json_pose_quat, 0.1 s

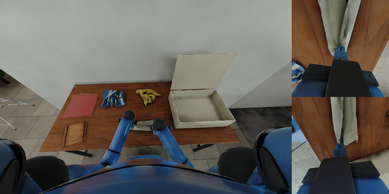R 362 -88 84, 24 0 -97, 97 1 24, 2. L 409 98 44, 7 1 -100, -97 24 -7, 2. Base. Camera 104 -3 858, 60 -2 -80, -4 -100 0
{"right": {"position": [0.362, -0.088, 0.084], "rotation": [0.085, 0.700, 0.704, 0.085], "gripper": 0.002}, "left": {"position": [0.409, 0.098, 0.044], "rotation": [0.030, -0.618, 0.786, -0.020], "gripper": 0.002}, "base": [0.000, 0.000, 0.000]}

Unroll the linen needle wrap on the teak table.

{"right": {"position": [0.363, -0.088, 0.084], "rotation": [0.084, 0.700, 0.705, 0.085], "gripper": 0.004}, "left": {"position": [0.409, 0.097, 0.044], "rotation": [0.030, -0.618, 0.785, -0.021], "gripper": 0.000}}
